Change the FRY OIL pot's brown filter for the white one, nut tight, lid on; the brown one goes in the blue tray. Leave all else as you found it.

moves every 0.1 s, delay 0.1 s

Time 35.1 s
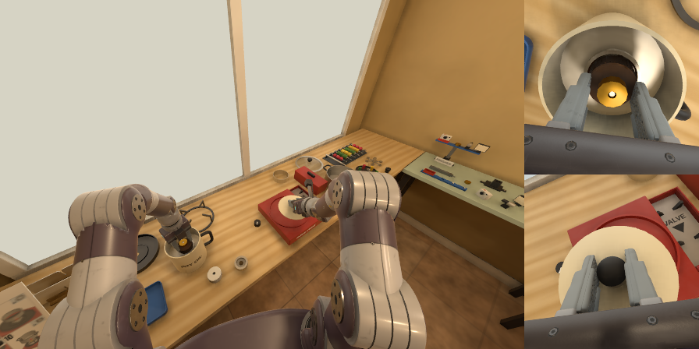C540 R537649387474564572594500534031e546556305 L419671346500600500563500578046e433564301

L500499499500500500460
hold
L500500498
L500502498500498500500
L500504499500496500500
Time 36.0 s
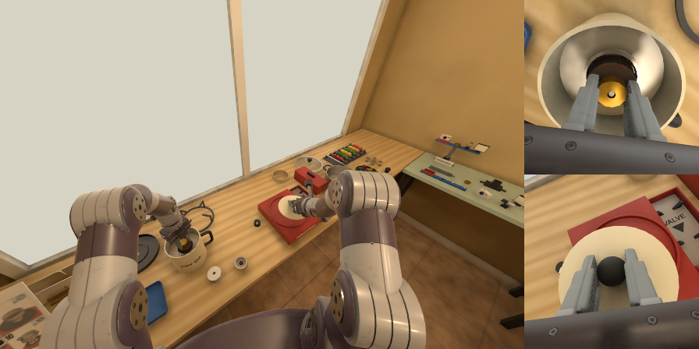C540 R536649387474564572594500534031e546556306 L418671347500600500548500588030e432564302

L500505498500486500500
hold
hold
L500504499500488500500
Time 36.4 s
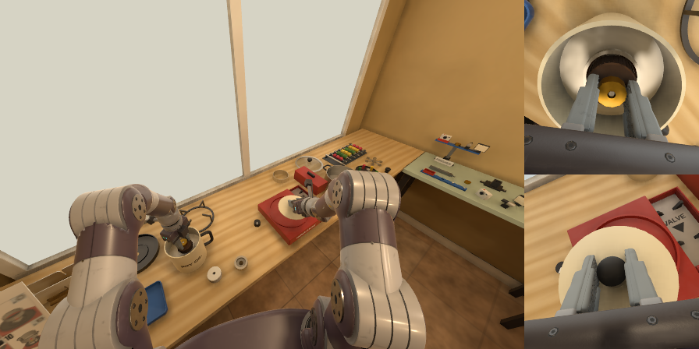C540 R536649387474564572594500534031e546556305 L418671347500600500533500595030e432564301

L500503499500474501500
L500502499500460501500
L500502499500449500500
L500501499500443500500
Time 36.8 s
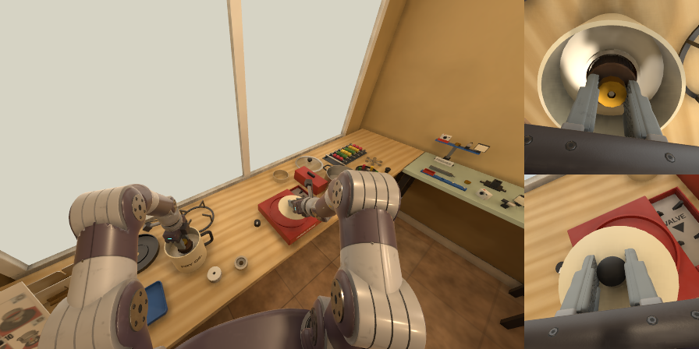C540 R536649387474564572594500534031e546556305 L418671347500600500498500600030e433564301

L500500499500442500500
L500500499500442500500
L500500499500443500500
L500500499500443500500
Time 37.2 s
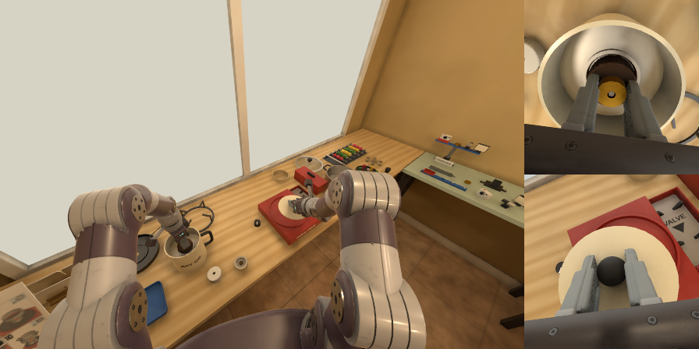C540 R536649387474564572594500534031e546556305 L419671346500600500417500556030e433563301

L500500499499443500500
L500501499499443500500
L500501499500443501500
L499501499500443501500
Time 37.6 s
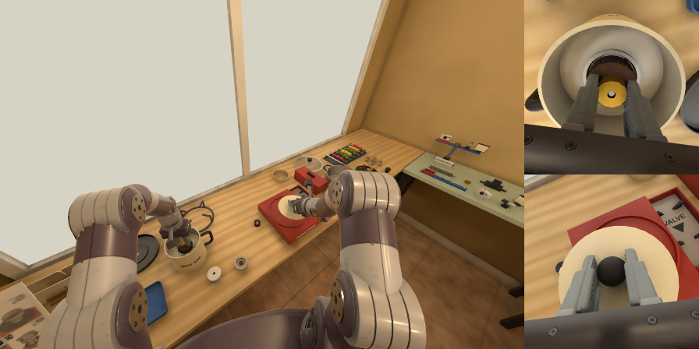C540 R536649387474564572594500534031e546556305 L419671346500600500403500474030e433564301

L499501499500443500500
L499501499500443500500
L499501499500443500500
L499501499499443500500
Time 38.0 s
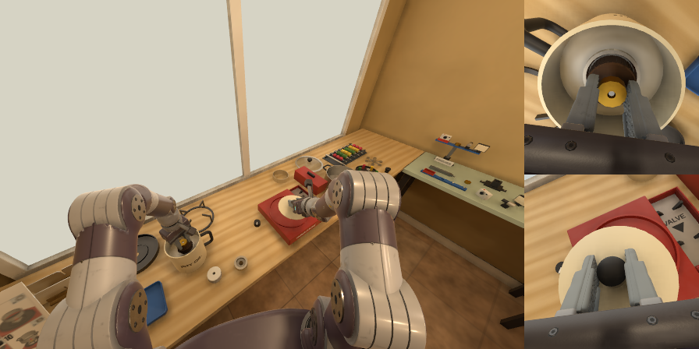C540 R536649387474564572594500534031e546556305 L418671346500600500456500410030e433563301

L499501499499443500500
L499501499499443501500
L499501499499443501500
L499501499500443500500
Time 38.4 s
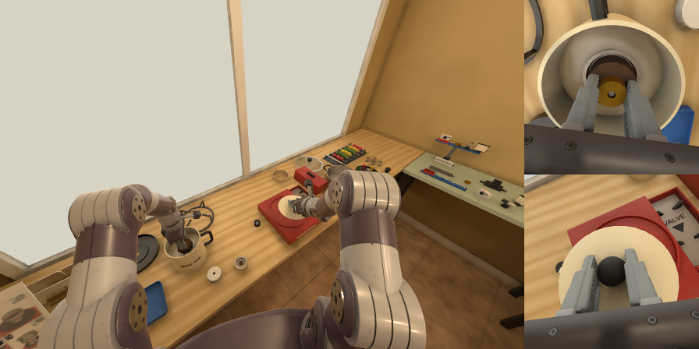C540 R536649387474564572594500534031e546556305 L419671347500600500539500408030e433564301

L499501499500443500500
L499501498500443500500
L499501498500445500500
L499501498499455500500
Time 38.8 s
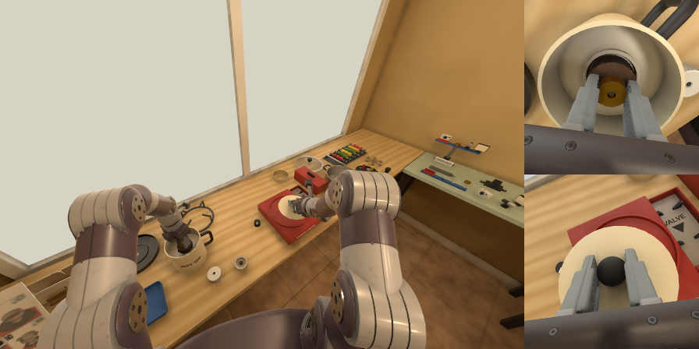C540 R536649387474564572594500534031e546556305 L419671346500600500595500469030e433564300

L499501498499467500500
L500501498500482500500
hold
hold
